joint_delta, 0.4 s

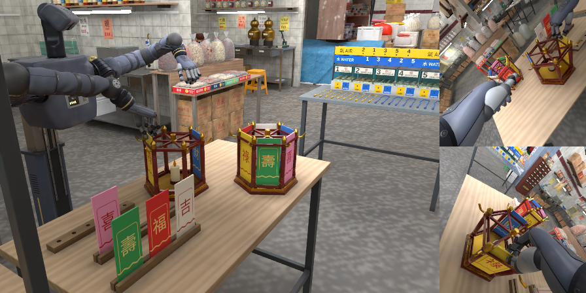R joints 111 43 -111 120 71 -44 42, 493 -62 237, 9 1 -100, 69 72 6, 0, tips 15 40 124, 24 54 126, 7 54 125, -10 43 56, -22 42 51. L joints 140 82 -118 116 103 -70 3, 455 333 351, 0 0 -100, -86 51 0, 0, tips 64 -96 80, 22 -63 93, 5 -64 98, -12 -60 93, -30 -54 80. Torso joints 729. Base. Camera 1205 -1152 652, -34 87 -34, 93 36 -1

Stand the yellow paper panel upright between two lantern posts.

R478500495502464506516500t503518493i498491496m499491496r500500500l501499501 Lt500500500i500500500m500500500r500501499l500501500 B500500500
